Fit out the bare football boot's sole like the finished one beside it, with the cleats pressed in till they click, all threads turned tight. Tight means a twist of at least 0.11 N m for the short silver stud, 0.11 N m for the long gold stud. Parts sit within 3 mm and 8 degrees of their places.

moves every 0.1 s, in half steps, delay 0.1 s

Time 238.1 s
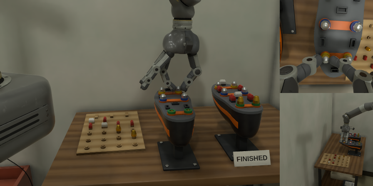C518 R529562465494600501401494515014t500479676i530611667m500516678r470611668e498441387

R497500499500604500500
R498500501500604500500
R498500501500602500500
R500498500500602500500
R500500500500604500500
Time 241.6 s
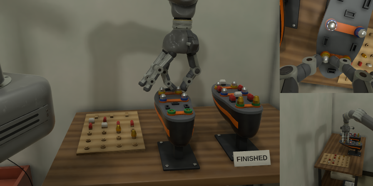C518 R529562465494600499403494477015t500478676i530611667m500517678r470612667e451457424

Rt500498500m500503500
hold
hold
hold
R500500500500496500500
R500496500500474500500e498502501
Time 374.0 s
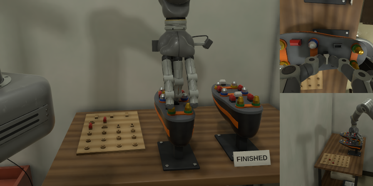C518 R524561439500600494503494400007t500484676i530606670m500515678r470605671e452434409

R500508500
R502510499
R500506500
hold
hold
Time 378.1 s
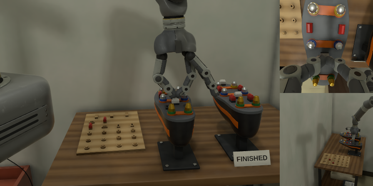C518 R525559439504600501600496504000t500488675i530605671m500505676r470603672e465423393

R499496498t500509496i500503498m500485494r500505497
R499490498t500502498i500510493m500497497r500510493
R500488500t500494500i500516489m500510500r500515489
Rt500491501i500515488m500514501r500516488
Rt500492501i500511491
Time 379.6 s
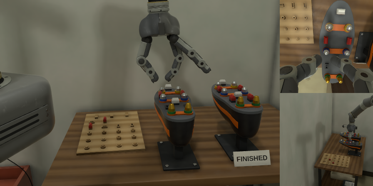C518 R507548454504600501600496504017t500478676i530625657m500519678r470624657e455420392

R411504579
R411514579498498501500
R417532576
R424556569500498500500
R429574562
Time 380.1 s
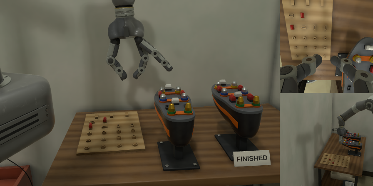C518 R485557474504600499600496506017t500478676i530625657m500519678r470624657e445427404

R434582559503498501500
R438584557
R440586556502498499500
R442582552
R450572545503498501500
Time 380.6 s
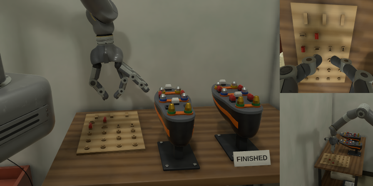C518 R469578488504600499600496507017t500478676i530625657m500519678r470624657e438445419

R465558532
R487544514
R498528504
hold
R502502499
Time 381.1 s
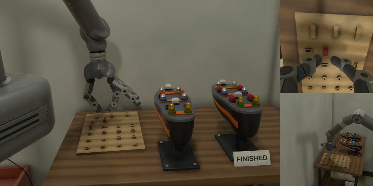C518 R464589493504600500600496508017t500478676i530625657m500519678r470624657e437453424

hold
hold
R502512499
R502526499498498501500
R503536501
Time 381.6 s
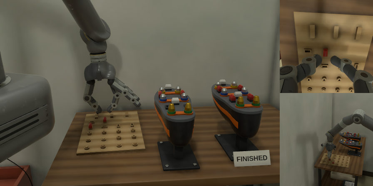C518 R464593493503600500600497509017t500478676i530625657m500519678r470624657e438455425

R501538502
R500530500
R500520500
hold
hold
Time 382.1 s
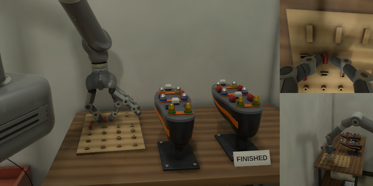C518 R465599493503600500600497509017t500478676i530625657m500519678r470624657e438460427

Rt500505500m500495500
hold
Rt500506500m500494500
Rt500501500m500494500
Rt500501499m500499499
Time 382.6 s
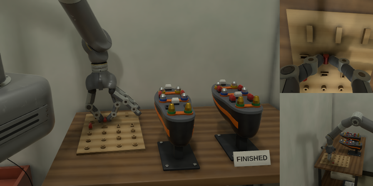C518 R464598493503600500600497509009t500482676i530625657m500514679r470624657e438460427

Rt500504498i500498502m500495497r500498502
Rt500506498i500493506m500494497r500495505
Rr500493506
Ri500492506r500492506
Rt500504499i500492506r500492506
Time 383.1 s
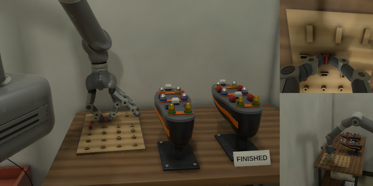C518 R464598493503600500600497509008t500483676i530617663m500514678r470616664e438460427

Ri500492506r500492506
R500498500i500492505r500492505
R500482500
R502464499i500495503r500496502
R508444491
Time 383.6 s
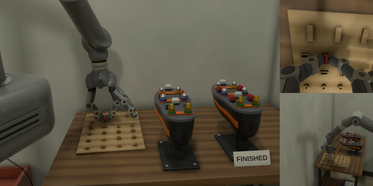C518 R465594493503600500600497509008t500483676i530607670m500514678r470607670e438457426

R518432483r500498501
R532416472500502500500
R544406461
R550400455
R554400453
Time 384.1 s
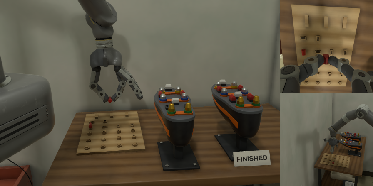C518 R475568483504600501600496508008t500483676i530605671m500514678r470605670e441439414

R556402449498502501500
R560410444
R573436435497502499500
R584466426
R590490420
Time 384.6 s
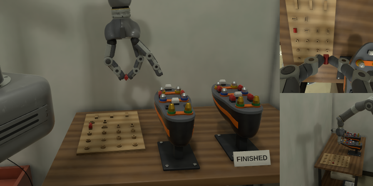C518 R495551466504600501600496507008t500483676i530605671m500514678r470605670e448424400

R593504417498502501500
R591510418
R592510419
R591510418499502498500
R589510419
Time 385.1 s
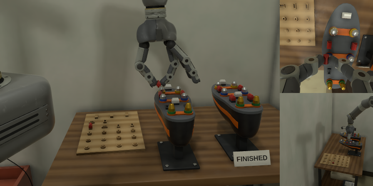C518 R518553445503600500600497505008t500483676i530605671m500514678r470605670e460421393

R578512427500502500500
R564516442
R538524466
R512528489
R500520500
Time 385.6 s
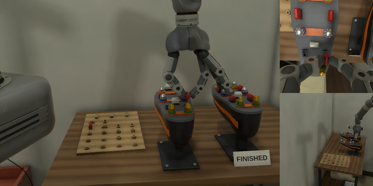C518 R532559432503600500600497504008t500483676i530605671m500514678r470605670e469423391

hold
hold
hold
R499502498499500498500
R498506497
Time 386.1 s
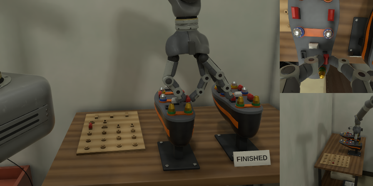C518 R532560432504600500600496505008t500483676i530605671m500514678r470605670e469424391

R496508498498502497500
R497510499
R497510499
R500510500
hold
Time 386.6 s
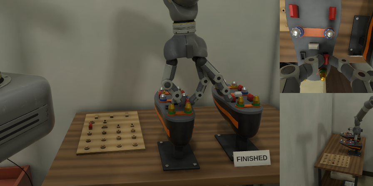C518 R531563432505600499600495504008t500483676i530605671m500514678r470605670e469425393

hold
hold
hold
Rt500502499m500497499
Rt500501500m500500501
Rt500498500m500502500
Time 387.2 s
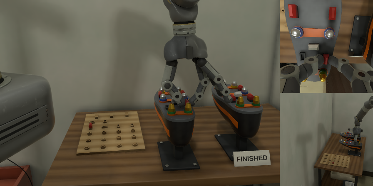C518 R531563432505600499600495504009t500482676i530605671m500514678r470605670e469425393

Rt500497500m500503500
Rt500496500m500504500
Rm500503500
Ri500503498r500503498
Ri500511493r500511493
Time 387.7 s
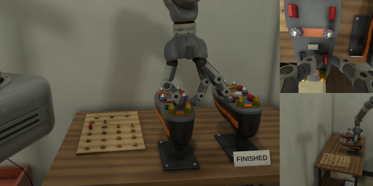C518 R531563432505600499600495504016t500478676i530606671m500518678r470606670e469425393

R500492500i500514490r500512492
R499478498i500513490r500511492
R499472498500488500500t500506500i500510492m500494500r500511492
R498482501500468500500
R501492502500446500500t500506500m500494500
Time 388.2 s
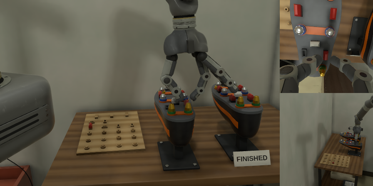C518 R531558432505600500599495515010t500482676i530624658m500515679r470624658e468422390

R502496499500428500500t500506500m500494500
R500498500501416502500t500506500m500494500
R500498500499412503500t500506500m500495500
R500500500498412501500t500505498m500493497r500499501
R500500500501410502500t500515493i500496503m500478489r500497503
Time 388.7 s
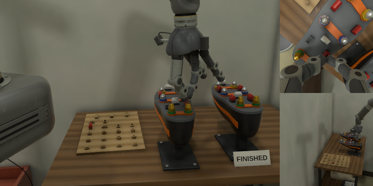C518 R531558432504600503559496580000t500488677i530625657m500509679r470625657e475421383

R500498500501416502500t500510495i500493506m500485493r500492507
R500498500498426501500t500504499i500493506m500494498r500491507
R499500503498442501500t500502499i500492506m500496498r500491507
R501500502500460500500i500492506r500495503
R502502499500478500500r500496503
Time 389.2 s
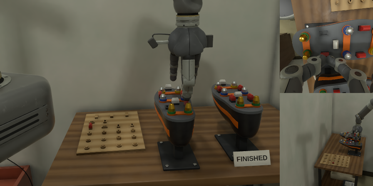C518 R531557432501600504500496600000t500489676i530614666m500508678r470614666e481421378

R499504498i500495503r500496502
R498510501i500498501r500496502
R500514500500500500500m500496498r500498501
R500514500t500502498
R500518500t500506497i500502499m500490496r500503498
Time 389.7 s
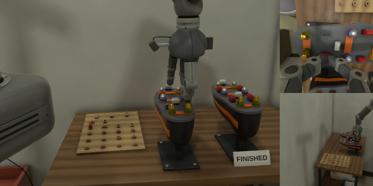C518 R531559432501600504496496600000t500489675i530610668m500509678r470610668e482422378

R500522500t500504498i500503498m500492497r500504498
R502524499i500504497m500491497r500505497
R502526499t500505499i500504497r500504497
Ri500504497r500503498
R502522499
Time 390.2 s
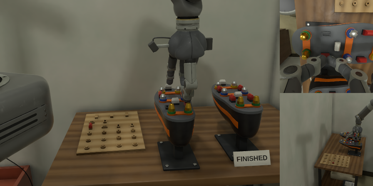C518 R531559432501600504496496600000t500489674i530615665m500509678r470616664e482422379

R502516499
R502508499i500501499m500490497r500501499
R500500500i500501499r500502498
R500492500t500504499i500502499m500492497r500503497
R502488499t500498500i500504497m500500499r500504496
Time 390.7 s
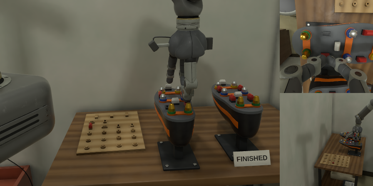C518 R531558432500600503496497600000t500489676i530618662m500508678r470619662e481422378

R501488497t500492500i500506495m500509499r500506495
R500494500t500490500i500506495m500511500
hold
hold
hold
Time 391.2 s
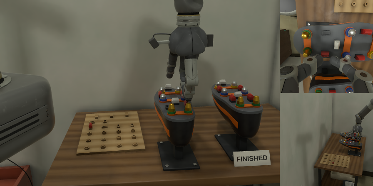C518 R531557432500600504496496600016t500480676i530625657m500519678r470625657e481421377

R499480498m500501500
R497462502500502500500
R477460513500510500500
R453468527500522500500
R425480546500538500500
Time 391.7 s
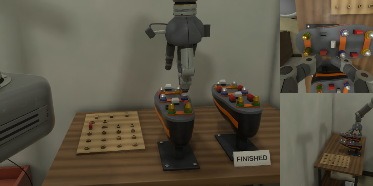C518 R526549435501600504505496600017t500479676i530625657m500519678r470624657e475417376

R403490560500548500500
R392500565498552501500
R392508565500554500500
R398526563500556500500
R400546560501556502500
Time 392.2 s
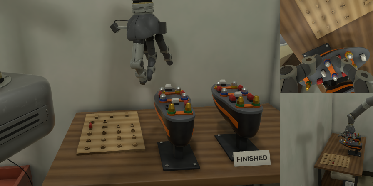C518 R498551452502600503552496585017t500479676i530625657m500519678r470624657e460417386

R407562558501554502500
R409568555500554500500
R409570555500554500500
R411570554502554499500
R413570553502554499500
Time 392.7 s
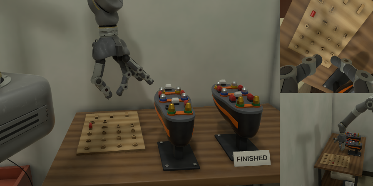C518 R472569468503600501588497547017t500479676i530625657m500519678r470624657e446428404

R413568553503552501500
R420564549503548501500
R432556539502540499500
R458546524502524499500
R484536509503510501500
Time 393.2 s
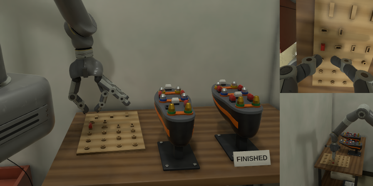C518 R453586479504600499599496510017t500479676i530625657m500519678r470624657e432442417

R500520500
hold
R498500501
hold
R502502499
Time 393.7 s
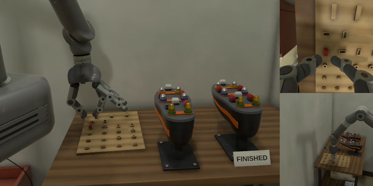C518 R453589480503600500600497508017t500479676i530625657m500519678r470624657e432444418

R502512499
R500526500
R500536500
R500538500
R499530498
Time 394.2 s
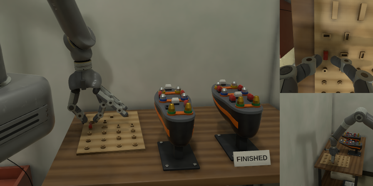C518 R453597479503600500600497508017t500479676i530625657m500519678r470624657e433449421

R500520500
R500510500
hold
hold
Rt500504500m500496500
Rm500495500
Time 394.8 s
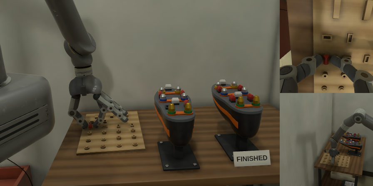C518 R453599479503600501600497508017t500479676i530625657m500519678r470624657e433450422

Rt500504500m500495500
Rt500504500m500495500
Rt500501500m500499500
Rt500502499i500499501m500495498r500498501
Rt500503498i500495504m500494497r500493506
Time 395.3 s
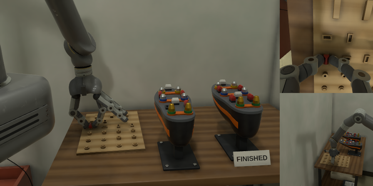C518 R453598479503600501600497508009t500482676i530624657m500514678r470623658e433450422

Rt500504498i500493506m500493497r500493506
Rt500504499i500493506m500494498r500492506
Ri500492506r500492506
Ri500494504r500492506
R500498500r500492505
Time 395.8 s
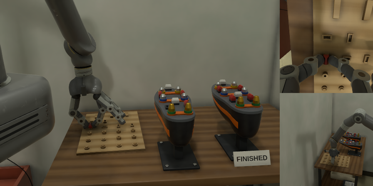C518 R453599479503600501600497508008t500483676i530613666m500514678r470612667e433450422

R500482500i500495503
R503464498i500494504
R513450490i500494504r500498501
R526440481
R547432466
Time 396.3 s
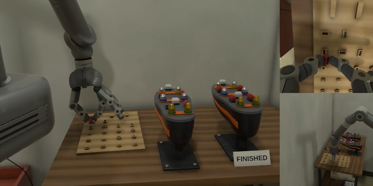C518 R456588477503600501600497508008t500483676i530607670m500514678r470606670e434442417

R565426453
R574424448498502501500
R575424445
R575424445497502499500
R576422444
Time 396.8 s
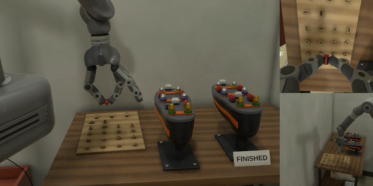C518 R475567463503600501600497507008t500483676i530606671m500514678r470605671e443426403

R578424443497502499500
R580432442
R584452438498502501500
R593474433
R596496431500502500500
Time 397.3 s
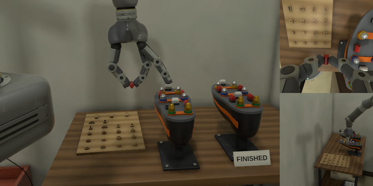C518 R498552446503600500600497506008t500483676i530606671m500514678r470605671e451416388

R595510432
R582520439499502498500
R566524450
R539528471
R515530489
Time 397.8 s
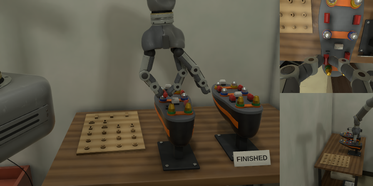C518 R518557432503600500600497504008t500483676i530606671m500514678r470605671e462418387

R500520500
R498506501
hold
hold
R500506500
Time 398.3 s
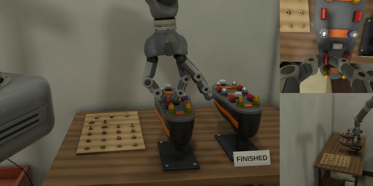C518 R518560432504600500600496504008t500483676i530606671m500514678r470605671e463419388

R497514499500502500500
R497514499
R499512498
hold
R500502500
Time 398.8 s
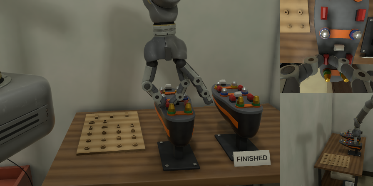C518 R517563431504600500600496503008t500483676i530606671m500514678r470605671e463420390

hold
hold
Rt500502499m500497499
Rt500499500m500499500
Rt500498500m500502500
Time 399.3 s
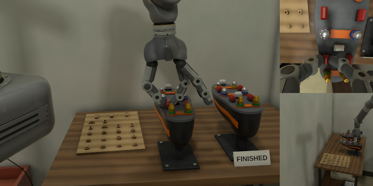C518 R517563431504600500600496503009t500483676i530606671m500514678r470605671e463420390

Rt500497500m500503500
Rt500497500m500503500
hold
Ri500509494m500502500r500509494
Ri500513491r500513491
R500492500i500514490r500513491
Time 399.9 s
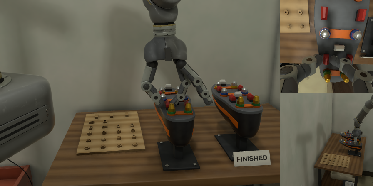C518 R517563431504600500600496503016t500479676i530613666m500518678r470612666e463420390

R500476500i500510492r500510493
R500472500500488500500t500505500i500507494m500495500r500508494
R500480500500468500500r500505496
R500492500500446500500t500505500m500495500
R502498499500428500500t500505500m500494500
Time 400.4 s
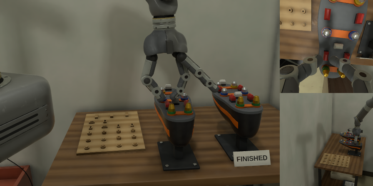C518 R517558431504600501598496520009t500483676i530624657m500515678r470625657e464418385

R502498499500418500500t500505500m500494500
R500498500500412500500t500505500m500494500
R501498502500410500500t500505500
R501500502498410501500t500504498i500499500m500494497
R500500500498416501500t500514494i500496504m500478489r500497503
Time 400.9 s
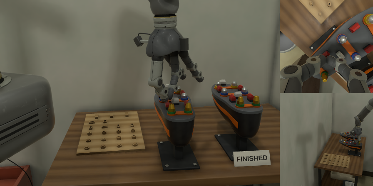C518 R518558432502600503545496589000t500489676i530624657m500509679r470625657e470417379

R500500500501426502500t500509496i500493506m500484493r500491508
R500498500501442502500t500503499i500492506m500494498
R502498499500460500500t500502499i500492506m500496498r500491507
R500502500500478500500t500501499i500492506m500496498r500496503
R498506501500492500500i500493505
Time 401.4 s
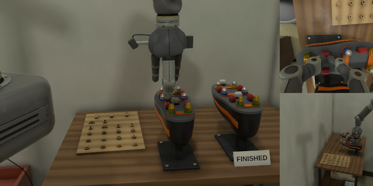C518 R518558432500600504497496600000t500488676i530614666m500508678r470614666e475417376

R500510500r500499500
R500512500i500498501
R500514500r500499501
R500518500t500513494i500502498m500479489r500498501
R500522500t500524487i500499500m500463477r500496503
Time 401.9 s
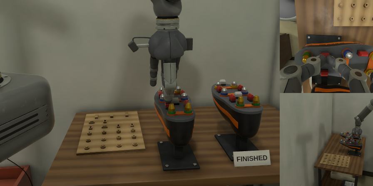C518 R518559432500600504496496600000t500489675i530609669m500508678r470613667e476418377

R499526498t500530483i500494503m500456469r500495503
R499528498t500526486i500493504m500459473r500493504
Rt500523489m500463478
R499524498t500520491i500497502m500468482r500495503
R499516498t500517493i500500501m500473486r500498501
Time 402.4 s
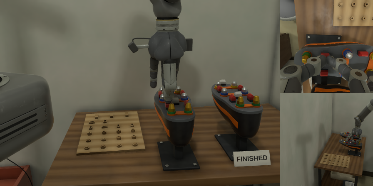C518 R518559432500600504497496600000t500489674i530603672m500508678r470605671e476418377

R499508498t500513495i500503499m500478490r500501499
R499500498t500509497i500505497m500483493r500504497
R499494498t500507498i500505497m500486494r500506497
R499488498t500500499i500510493m500496497r500511493
R499488498t500492500i500515489m500508499r500514490
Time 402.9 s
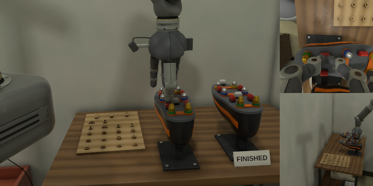C518 R518559432500600503497497600000t500489675i530608669m500508678r470609669e475417376

R500494500t500489500i500514489m500512500r500514489
Ri500510492r500510492
Rt500494501
hold
R500488500t500492500i500501499m500508500
